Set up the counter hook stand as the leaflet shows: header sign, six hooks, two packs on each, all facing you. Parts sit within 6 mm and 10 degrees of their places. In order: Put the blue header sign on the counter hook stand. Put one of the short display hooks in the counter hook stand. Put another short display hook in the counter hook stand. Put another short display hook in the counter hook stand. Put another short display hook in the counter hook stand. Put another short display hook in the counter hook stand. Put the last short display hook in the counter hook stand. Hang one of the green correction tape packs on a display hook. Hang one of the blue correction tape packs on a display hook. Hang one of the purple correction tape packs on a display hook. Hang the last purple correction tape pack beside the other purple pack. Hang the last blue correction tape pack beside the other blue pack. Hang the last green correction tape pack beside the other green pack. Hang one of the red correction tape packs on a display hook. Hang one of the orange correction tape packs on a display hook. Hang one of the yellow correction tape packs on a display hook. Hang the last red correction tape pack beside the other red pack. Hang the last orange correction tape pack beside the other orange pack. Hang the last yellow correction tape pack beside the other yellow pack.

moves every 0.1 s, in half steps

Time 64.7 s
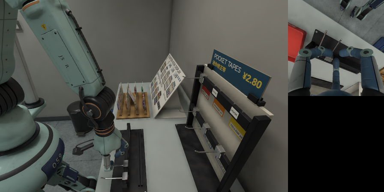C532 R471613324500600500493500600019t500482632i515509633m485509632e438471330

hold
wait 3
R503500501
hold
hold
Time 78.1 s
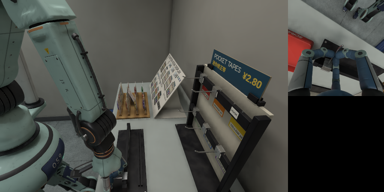C532 R472623313500600500494500600001t500488632i506504632m493504632e447478323

Rt500507495i492495492m509495493
R500492500t500504498i495497496m505497496
R500482500t500502499i497498498m503498498
R500478500
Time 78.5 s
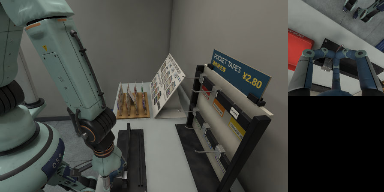C532 R472621313500600500494500600000t500489631i506503632m494504631e445476323

R500476500
R500470500
R500462500
R507442500
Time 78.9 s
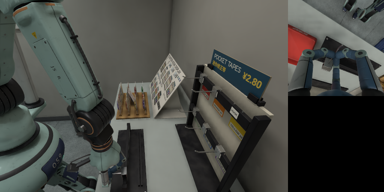C532 R472614313500600500494500600001t500489631i506503632m494504632e439472324

R518422503
R538414504
R556418507
R569418508
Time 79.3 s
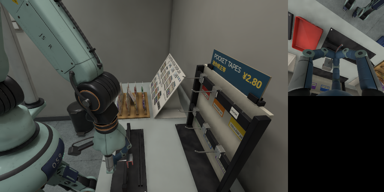C532 R480596314500600500494500600001t500489631i506503632m494504632e428466328

R572420509
R571420507
R571420507
R571420507
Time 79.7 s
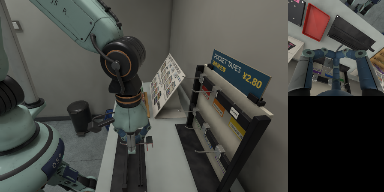C532 R495578315500600500494500600001t500489631i506503632m494504632e427465330

R571420507
R573424506
R575432507
R581440508
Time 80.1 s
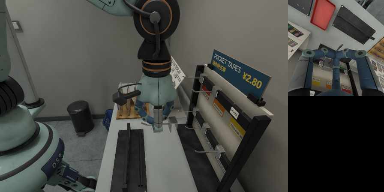C532 R509563316500600500494500600001t500489631i506503632m494504632e432467330

R586450509
R588462508
R590474507
R587484507
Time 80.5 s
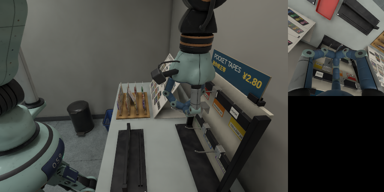C532 R530552318500600500494500600001t500489631i506503632m494504632e446476329

R582490507501498497500
R564496504
R543500504
R520500502
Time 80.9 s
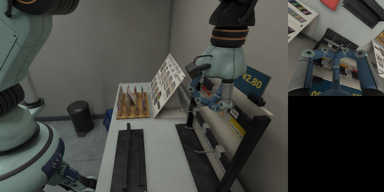C532 R543550319500600500493500600001t500489631i506503632m494504632e458488328

hold
hold
hold
R507500500501504502500
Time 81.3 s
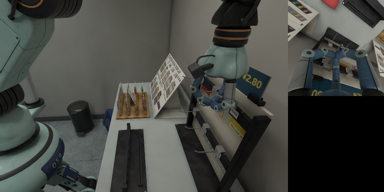C532 R545550319501600500493500600001t500489631i506503632m494504632e458488328

R515500502502506503500
R518502503500508504500
R519500504500508504500
R518500503502504503500
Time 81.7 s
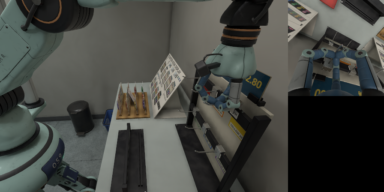C532 R548550320498600501498499600001t500489631i506503632m494504632e464495328

R517502501
R512508500
R506512501
R501514502
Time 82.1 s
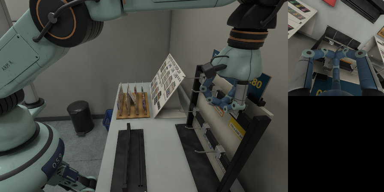C532 R551551320497600502499498600001t500489631i506503632m494504632e467501327

R498518501
R498520501
R497518502
R498510501
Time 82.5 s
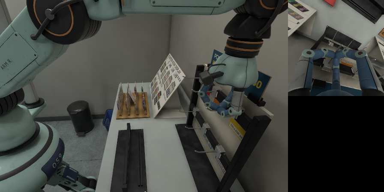C532 R551556320497600502499498600001t500489631i506503632m494504632e466499328

hold
hold
hold
Rt500502499i498499498m503498498
Rt500498500i502502499m498501500
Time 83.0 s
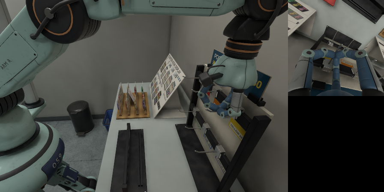C532 R551556320497600502499498600001t500489632i506503632m494504632e466499328

Rt500494501i507505500m492504501
Rt500493501i509506501m491505501
Ri507504501
hold
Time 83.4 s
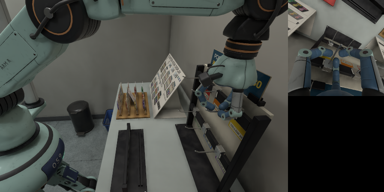C532 R550556320497600502499498600018t500482633i514509632m486508632e466499328

Rm498501500
hold
R500492500
R497480499m498501501
R486472500
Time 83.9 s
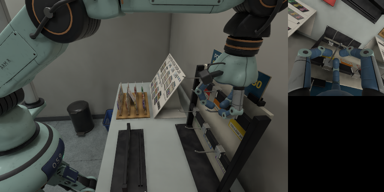C532 R550554320497600502499498600019t500482633i515509633m485509632e466499328

R468470499
R445474495499498498500m501500500
R419486492498496497500m501500500
R403492492498494497500
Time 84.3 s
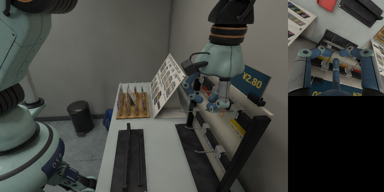C532 R539549319499600501497499600020t500482633i515509633m485509633e454483328

R400494492499494498500
R418496493499496498500
R440498495
R468500499498498501500
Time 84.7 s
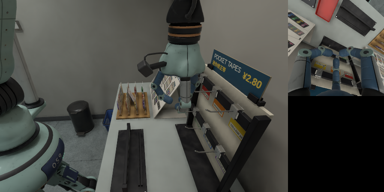C532 R522549318501600500494500600020t500482633i515509633m485509633e436470330

R488500500
hold
R500500500501500502500
hold
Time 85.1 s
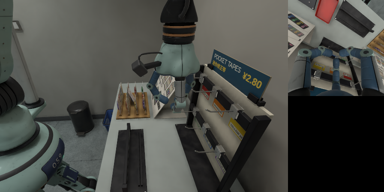C532 R519548318501600500494500600019t500482633i515509633m485509633e435469330

hold
Rt500498502i503502502m497501502
Rt500485511i514508511m486508511
Rt500466516i534520517m466519517
Rt500450513i548528512m452527512
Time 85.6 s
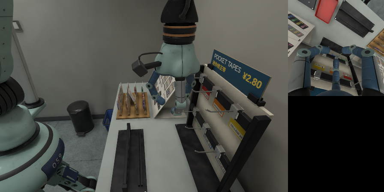C532 R519548318500600500494500600048t500468643i528516643m472516643e435469330

Rt500453504i543525503m457525503
Rt500468498
Rt500484497i512507497
hold
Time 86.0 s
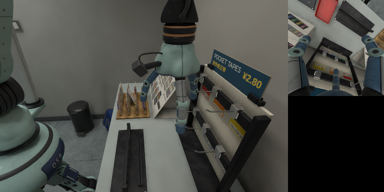C532 R519548318500600500494500600142t500420647i570540647m431540647e435469330

hold
R492504510500502500500t500504500i495497500m504497500
R482510523500504500500t500515500i489494500m510494500
R466516543500508500500t500513500i489494500m510494500
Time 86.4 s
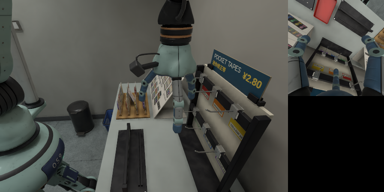C532 R517550321500600500495500600137t500423647i566538647m434538647e434468331

R455522559500512500500t500510500i490494500m510494500
R445526570500514500500t500505500i490494500m510494500
R440528578500516500500t500504500i490494500m510494500
R439528579500518500500t500505500i491495500m509495500
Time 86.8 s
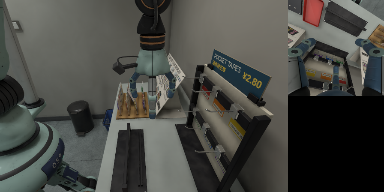C532 R506555335501600500506500600109t500435647i553531647m447531647e424464335

R439530579501518502500t500506500i496498500m504498500
R440530578501516502500t500508500i497498500m503498500
R439530579503516501500t500498500i497498500m503498500
R439530579503516501500t500502500i490494499m510494499
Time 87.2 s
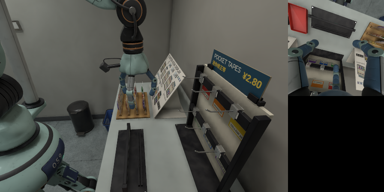C532 R493562353501600500519500598097t500441647i548528647m452528647e417461338

R439528579501516502500t500503500i500499500m501500500
R437530580501516502500i497498500m503498500
R439530579503516501500i505503500m495503500
R439530579503516501500i503502500
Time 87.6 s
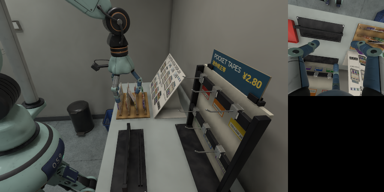C532 R479569370501600499531500595090t500444647i545526647m455526647e413460340

R440530578501516502500
R444528573501516502500
R450526567503514501500
R463518550503510501500
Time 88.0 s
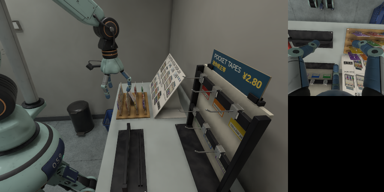C532 R467575386501600499542500591094t500444647i548527647m452528646e413460344

R477512531501506502500
R488506515
hold
hold
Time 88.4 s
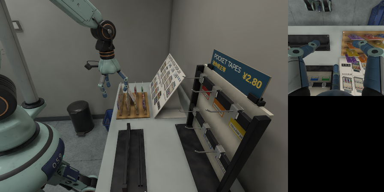C532 R464577390500600499544500590095t500444647i548527647m452528646e413460346

hold
B501501500
B501505500
B501511500
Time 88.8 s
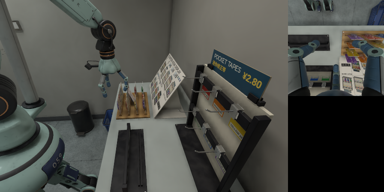C532 R464576390500600500544500590095t500444647i548527647m452528646e413460347

R500500504 B502517500
B502522500
B503526499
B503530499
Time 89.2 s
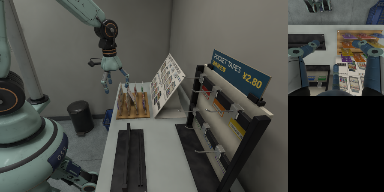C532 R465576400500600500544500590095t500444647i548527647m452528646e414461356

B504533500
B504535500
B504536500
B504535499
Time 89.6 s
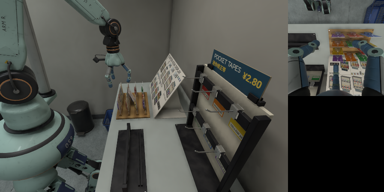C532 R465576413500600500544500590095t500444647i548527647m452528646e414461371

B504534499
B503532500
B503530500
B503527500
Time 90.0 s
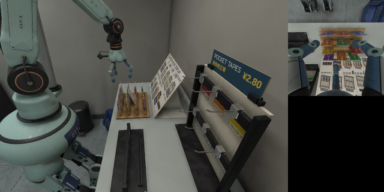C532 R466576430500600500544500590095t500444647i548527647m452528646e415461385

B502522500
B502517500
B502511499
B501506500
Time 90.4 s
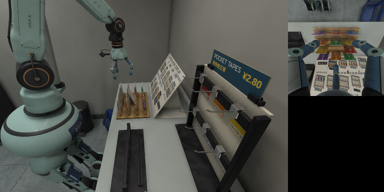C532 R466576437500600500544500590095t500444647i548527647m452528646e415461393

hold
hold
hold
hold
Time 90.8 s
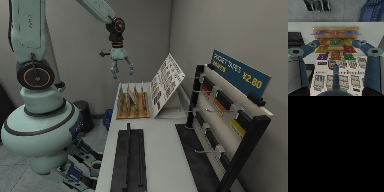C532 R466576438500600500544500590095t500444647i548527647m452528646e415461393

hold
R505502504500504500500t500507499i494496500m507496500
R509504511497510499500t500512499i489494500m511494500
R518508522496520498500t500512500m511494500
